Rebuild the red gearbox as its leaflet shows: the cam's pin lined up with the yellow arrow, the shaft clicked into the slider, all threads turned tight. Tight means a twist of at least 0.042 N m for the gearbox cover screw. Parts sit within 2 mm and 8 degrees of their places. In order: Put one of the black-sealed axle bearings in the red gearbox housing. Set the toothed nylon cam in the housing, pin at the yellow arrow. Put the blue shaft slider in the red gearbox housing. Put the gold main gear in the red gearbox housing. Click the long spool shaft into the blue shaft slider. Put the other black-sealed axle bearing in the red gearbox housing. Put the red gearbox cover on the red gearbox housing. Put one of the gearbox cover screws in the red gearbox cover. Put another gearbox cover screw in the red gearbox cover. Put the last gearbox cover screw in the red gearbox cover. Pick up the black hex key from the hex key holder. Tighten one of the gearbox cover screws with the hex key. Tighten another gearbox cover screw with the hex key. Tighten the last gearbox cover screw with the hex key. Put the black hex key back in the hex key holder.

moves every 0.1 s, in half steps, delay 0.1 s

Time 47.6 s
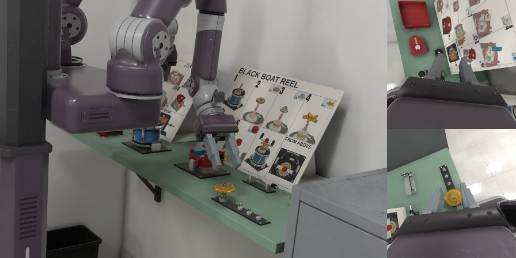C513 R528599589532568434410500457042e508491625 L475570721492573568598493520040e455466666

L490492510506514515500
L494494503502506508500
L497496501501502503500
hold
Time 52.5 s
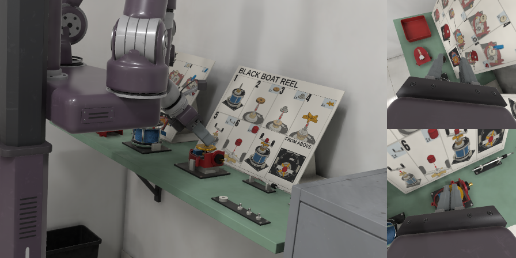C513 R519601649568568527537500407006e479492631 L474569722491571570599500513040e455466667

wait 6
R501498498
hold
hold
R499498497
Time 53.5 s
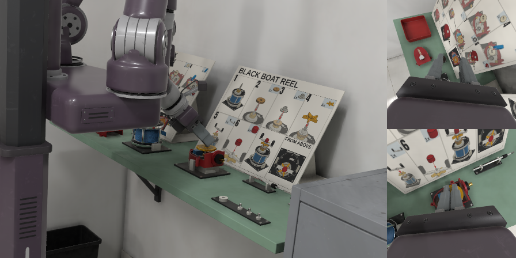C513 R519601649568568527537500407006e479492631 L474569722491571570599500513040e455466667

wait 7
R501498498501500498500
R504498502
R505500503501500498500
R504504502
R501508498
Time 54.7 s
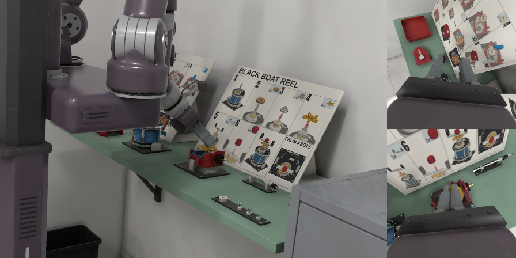C513 R520601649568568527537500407006e480493631 L474569722491571570599500513040e455466667

R499508497
R499508497
R498508499
R498506499
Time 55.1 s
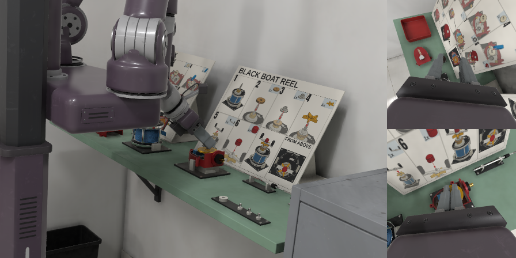C513 R520603649568568527537500407006e480495632 L474569722491571570599500513040e455466667

hold
R499500497
hold
hold
R499500497500500500510
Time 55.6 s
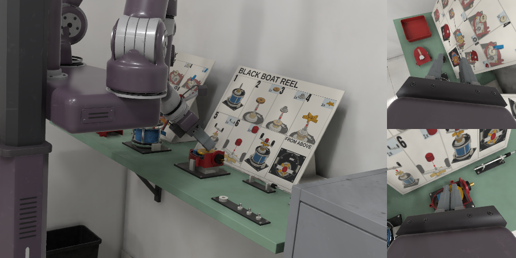C513 R520604649569567527537500407006e480496632 L474569722491571570599500513040e455466667

R499500497500500500504
hold
L499498497
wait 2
R501478498
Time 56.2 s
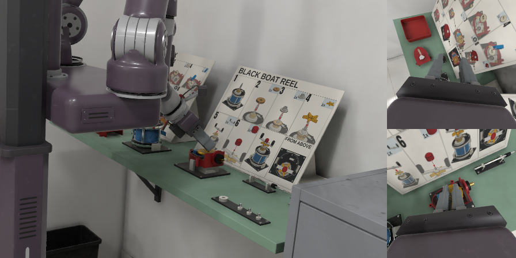C513 R520604649569568527537500407010e480496632 L474570722491571570599500513040e455466667

R506460494502506501500
R524458477504524500500
R544470456506544501526
R559482437509562500500
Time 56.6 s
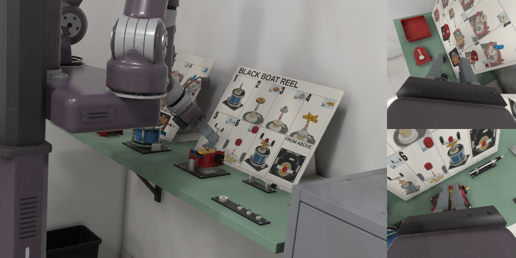C513 R525597645572568518522503402012e482489629 L474569722491571570599500513040e455466667

R562492424512572499500
R555496419513576498500
R546498416513578498500
R532502415513578498500
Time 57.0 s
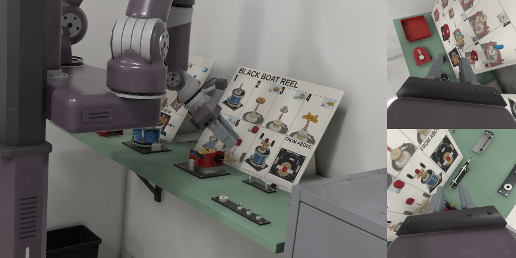C513 R537596629572567485470512405036e492488628 L474570722491571570599500513040e455466667

R522504417513578498500
R512504423514578496500
R504506425514578496500
R496510432515578497500
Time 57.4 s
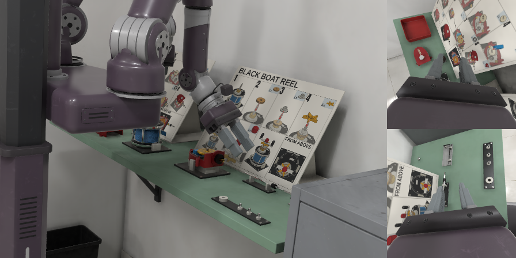C513 R540597613557569456425521437036e501489626 L474570722491571570599500513040e455466667

R489512437515580497500
R482512445513580498500
R479512455513580498500
R476514464514580496500
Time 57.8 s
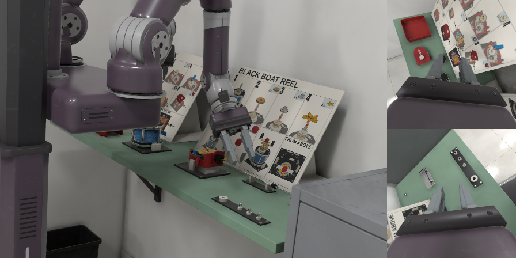C513 R538599603531573440405526483036e508490623 L474569722491571570599500513040e455466667

R475514475515580494500
R475514484514580496500
R477514492515582497500
R483514502515582497500
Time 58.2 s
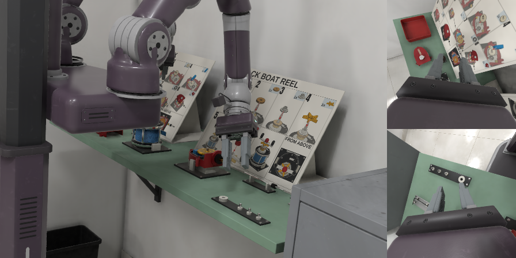C513 R532603598493580441416528547036e520491616 L474569722491571570599500513040e455466667

R487516511516582495500
R496514520515582494500
R504512527514584496500
R514510533515584497500
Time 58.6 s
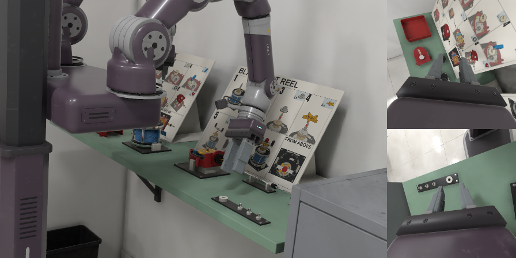C513 R531606602466586462460523589036e529493608 L474569722491571570599500513040e455466667

R526508537516586495500
R537506536516586495500
R549504536516584495500
R561500531518582496500
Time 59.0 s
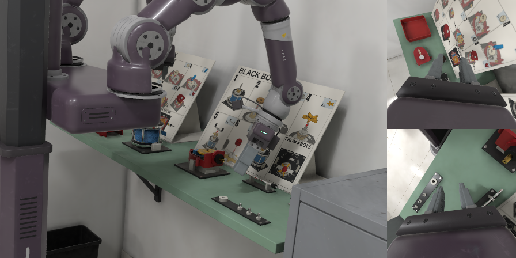C513 R538608611455589497520513597036e536494599 L474569722491571570599500513040e455466667

R565496526516578495500
R566494517515568497500
R561494513513558498500
R555492507511548497500
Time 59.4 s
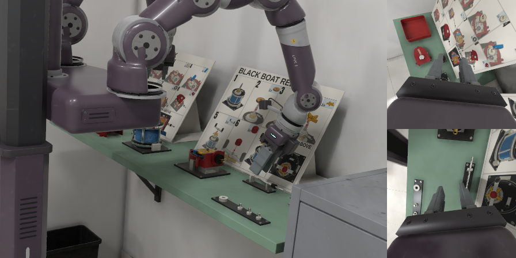C513 R552607616463589527565504576036e540496589 L474569722491571570599500513040e455466667

R546492504508538498500
R531494501507526499500
R518496501505516498500
R508498502503508499500
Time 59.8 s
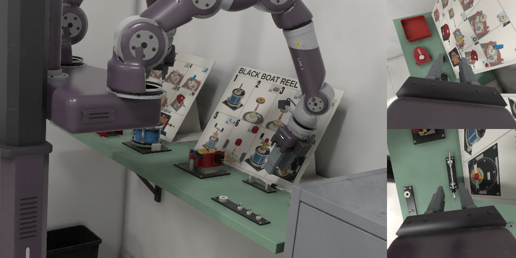C513 R559606616470587538579501562036e542496586 L474569722491571570599500513040e455466667

R502498501501504498500
hold
R498498499
hold
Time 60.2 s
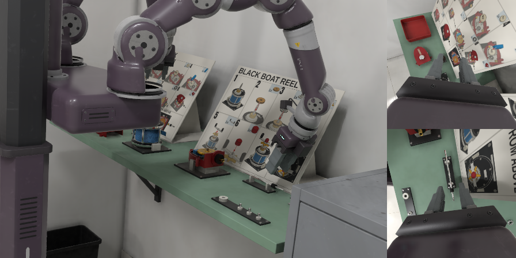C513 R560606617471587539580499560036e542496585 L474569722491571570599500513040e455466667

hold
hold
hold
hold
R497498501
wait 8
R494496503
R488496505
R488496505
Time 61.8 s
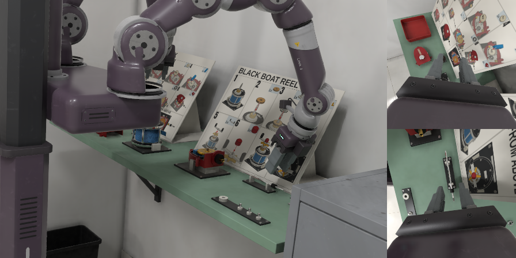C513 R559606617471587539580499560036e541496585 L474569722491571570599500513040e455466667

R492498502499498502500
hold
R498498499500500500500
hold
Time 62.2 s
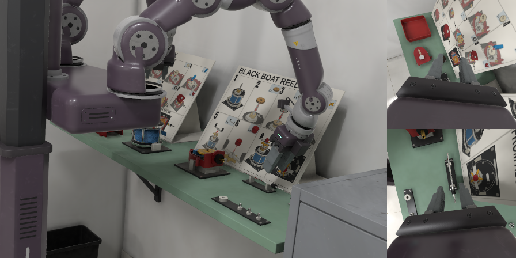C513 R558606617471587539580500560036e541496586 L474569722491571570599500513040e455466667

hold
R497498501
hold
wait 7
R498510499500500500486
